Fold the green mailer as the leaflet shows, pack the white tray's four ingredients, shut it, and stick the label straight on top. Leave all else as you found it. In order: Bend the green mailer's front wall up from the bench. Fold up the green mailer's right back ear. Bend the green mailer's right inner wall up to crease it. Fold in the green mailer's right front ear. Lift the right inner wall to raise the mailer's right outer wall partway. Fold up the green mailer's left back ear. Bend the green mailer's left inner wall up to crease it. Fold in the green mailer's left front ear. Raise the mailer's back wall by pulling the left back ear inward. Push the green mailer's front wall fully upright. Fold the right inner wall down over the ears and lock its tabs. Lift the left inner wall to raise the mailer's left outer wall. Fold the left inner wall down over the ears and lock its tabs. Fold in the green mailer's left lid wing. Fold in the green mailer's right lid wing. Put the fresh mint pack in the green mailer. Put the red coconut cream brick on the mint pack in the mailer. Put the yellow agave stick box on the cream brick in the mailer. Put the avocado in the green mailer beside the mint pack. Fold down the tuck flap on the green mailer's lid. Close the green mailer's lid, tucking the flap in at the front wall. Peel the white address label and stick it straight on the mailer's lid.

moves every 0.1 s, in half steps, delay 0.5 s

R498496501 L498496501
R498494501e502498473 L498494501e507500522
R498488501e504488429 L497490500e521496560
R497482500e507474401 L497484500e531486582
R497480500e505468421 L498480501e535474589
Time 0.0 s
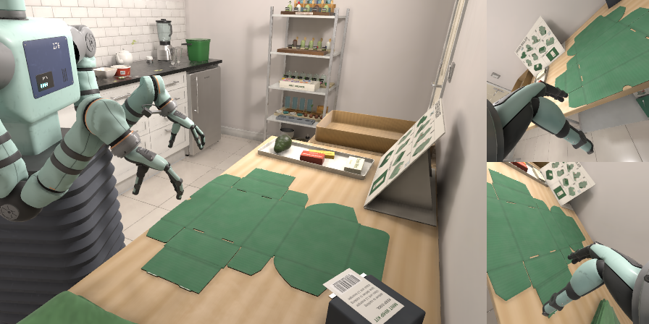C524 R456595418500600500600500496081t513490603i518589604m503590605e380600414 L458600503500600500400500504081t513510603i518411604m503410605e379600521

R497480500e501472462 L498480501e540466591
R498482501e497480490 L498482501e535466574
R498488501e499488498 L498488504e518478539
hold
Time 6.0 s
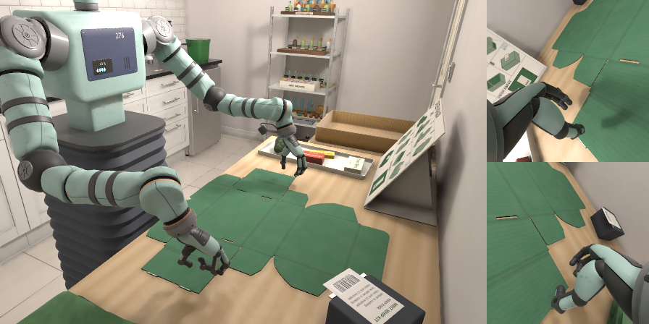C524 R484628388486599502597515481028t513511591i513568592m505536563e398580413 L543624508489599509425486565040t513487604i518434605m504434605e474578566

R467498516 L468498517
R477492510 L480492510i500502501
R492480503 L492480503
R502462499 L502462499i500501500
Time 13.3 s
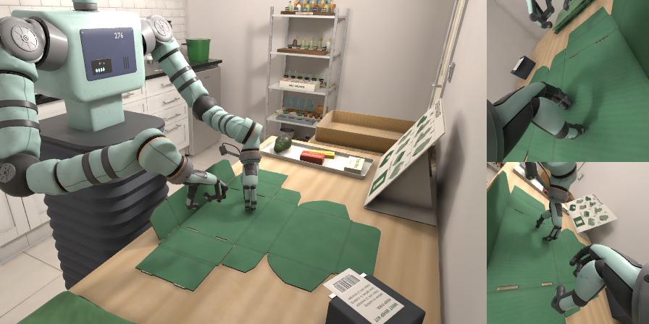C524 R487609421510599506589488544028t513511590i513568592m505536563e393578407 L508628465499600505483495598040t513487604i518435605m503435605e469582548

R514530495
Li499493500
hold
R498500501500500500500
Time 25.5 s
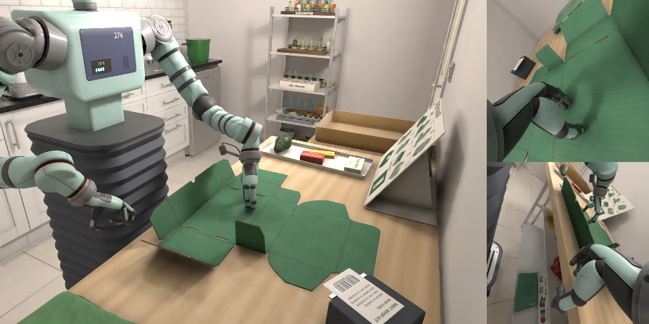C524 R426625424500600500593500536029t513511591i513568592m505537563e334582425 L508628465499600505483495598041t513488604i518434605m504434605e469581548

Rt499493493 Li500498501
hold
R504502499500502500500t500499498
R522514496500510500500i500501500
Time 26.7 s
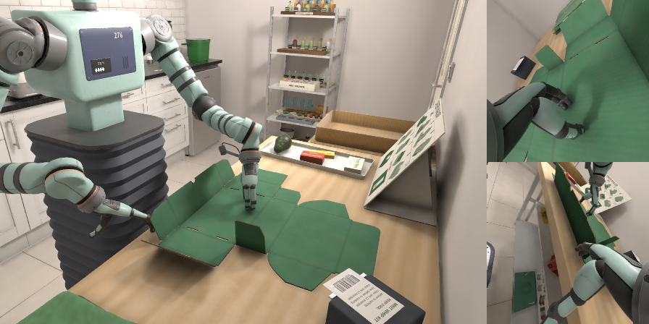C524 R433629422500600500596500527081t513469589i518610590m503610591e341586426 L508628465499600505483495598040t513488604i517434605m503434605e469581548

R562478515500474500500
R558482526501468502500 Li500498501m500498501
R548488533505464506500m500501499
R536494540507464510500 Li500499501
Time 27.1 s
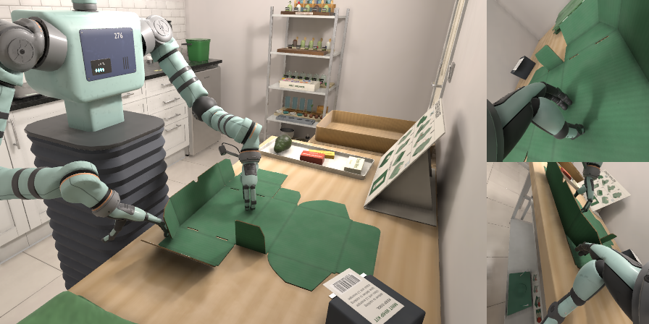C524 R444628419500600500596500529081t513469589i518610590m504610591e354588421 L508628465499600505483495598041t513488604i518434605m503435605e469582548

R525500542507464510500e558492490 Li499499501
R515506539509464511500i501502498e550494497
R506510534509464511500m500499500 Lm501497501
R501512524509470508500
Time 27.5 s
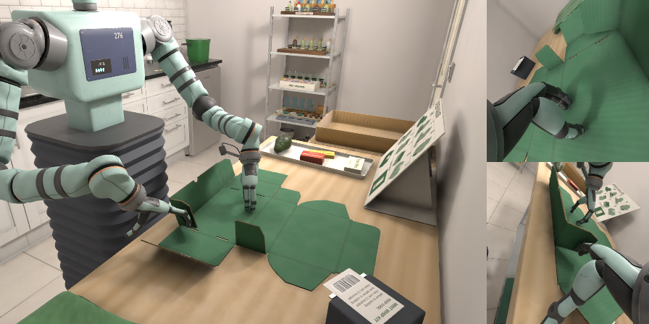C524 R457624423498600500587502549081t513469589i517609591m503611591e369586414 L508628465499600505483495598040t513488604i519434605m503435605e469582548

R499510516508476507500
R500504510505486504500 Li499499500
R499500506501494502500i501500500
R500500503500496500500
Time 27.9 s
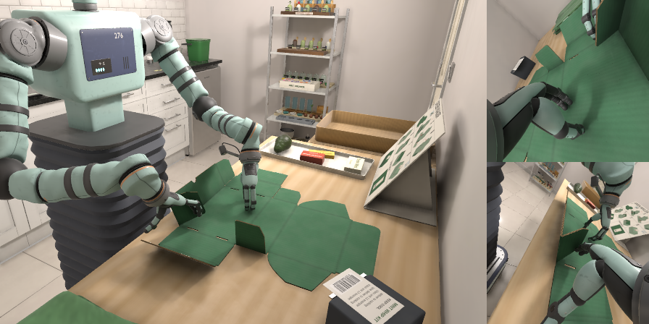C524 R461625431489599504570504571081t513469589i517610590m503611590e381584412 L508627465499600505483495598040t513488604i518434606m503435605e469582548

hold
Ri501500501 Lm500498500
Ri501499501
hold
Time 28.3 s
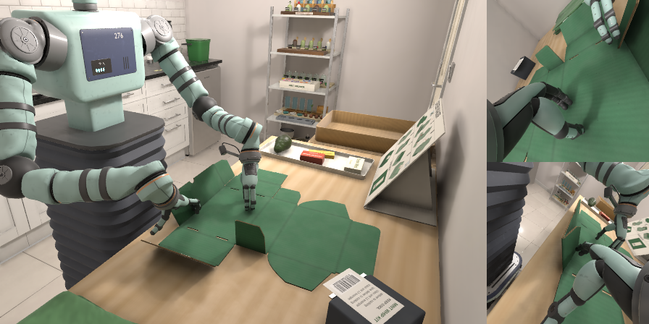C524 R461627434485599507559503581081t513469589i517611589m503610591e385583411 L508627465499600505483495598041t513488604i518434606m504434605e469582548

Li499499500
R498498501 Lm499498501
hold
hold
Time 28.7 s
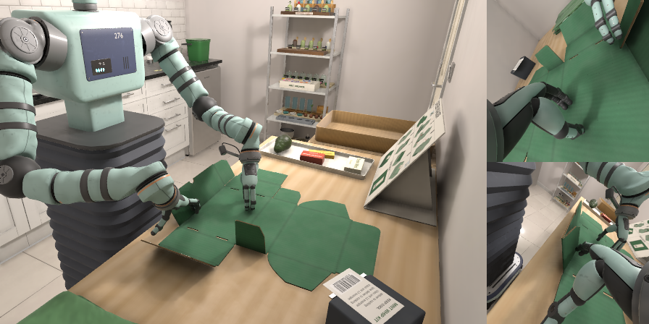C524 R461627434485599507557503582081t513469589i518611589m503610591e385583411 L508628465499600505483495598041t513488604i518434605m504434605e469582548

hold
R503474485496506495500t500505505i500494505m500495505
R503448465493512490500t500510509i500488509m500489509 Li499500501m500499501
R489434456492514486500t500511509i500488509m500489509
R473430455492514486500t500508506i500488508m500488508e448486472
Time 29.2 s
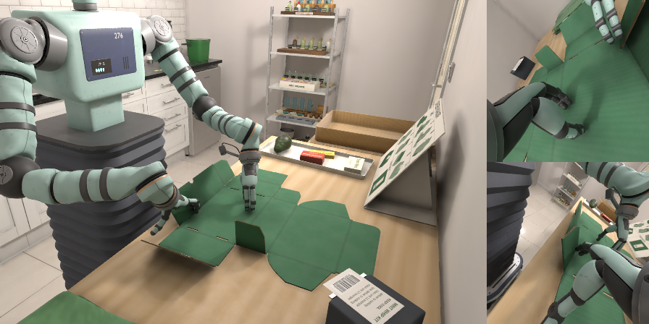C524 R461627434485599507558503582081t513469589i518610589m503610591e385583411 L508628465499600505483495598041t513488604i518434605m503434605e469582548

R455428459493512488500t500505503i500489507m500488507e435484474
R451432462496510488500t500504502i500489506m500488505
R481454446508500484500t500505502i500487504m500488503
R517480424519488483500t500506503i500487502m500489501 Li500499500
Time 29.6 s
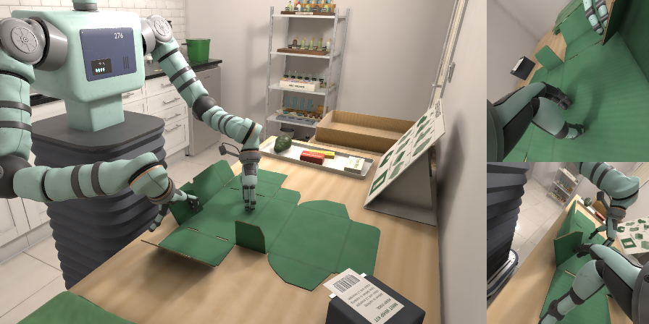C524 R460618428492600504564503577081t513477596i518601597m503602598e380581407 L508628465499600505483495598041t513488604i517434605m503434605e469582548

R537492414525484480500t500508503i500490500m500488500
R540496414525482480500t500509504i500490500m500488500e551488488
R536498419525482480500t500511502i500488500m500488500e563486490
R532502430524484482500t500509501i500487500m500488500
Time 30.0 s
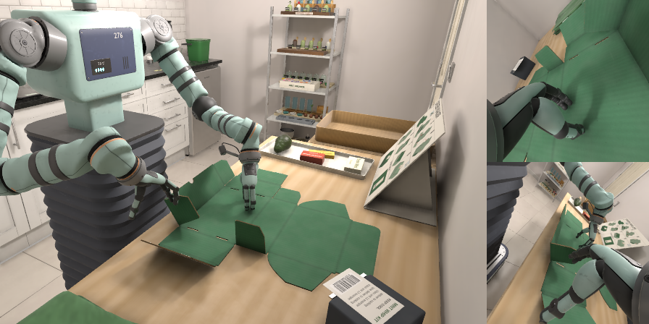C524 R453605417503600503568496573081t513483600i518587605m503587605e368577401 L508627465499600505483495598041t513488604i517434606m503434605e469581548

R523520455513490487500t500510500i500495500m500495500
R513534477504496495500t500512500i500496500m500495500
R505526494t500513500i500498500
Rt500508500i500499500m500499500
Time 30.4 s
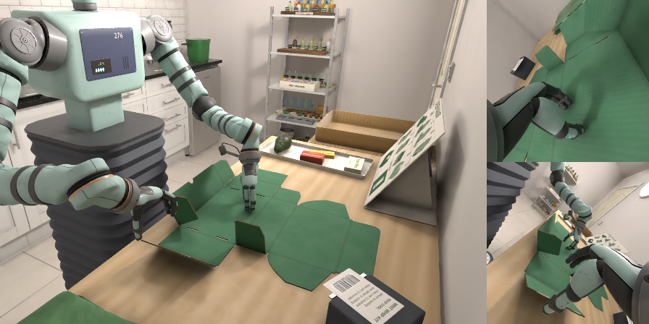C524 R461604399516596524555471578067t513493604i518572605m504573605e378574398 L508628465499600505483495598040t513488604i518435605m504435605e469582548

Rt500508500i500493499m500496499
Rt500501500i500499500m500499500
R501500504t500504500i500497500m500497500
R507514515t500504500i500496500m500496500
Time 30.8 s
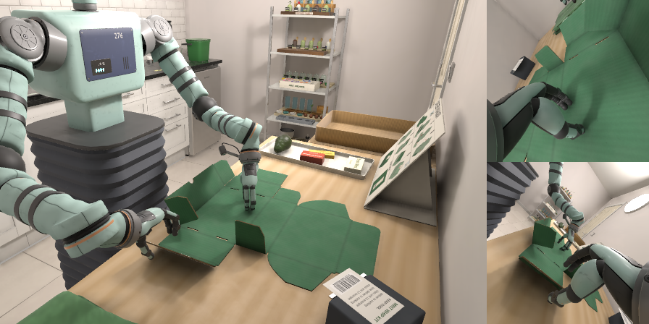C524 R464609392521592532549462578045t513507604i518565605m504565605e387572398 L508628465499600505483495598040t513488604i518435605m504435605e469582548

R510530525t500505500m500495500
R513538530t500505500i500496500m500495500
R512534529t500505500i500496500m500495500
R507520520t500504500i500496500m500495500
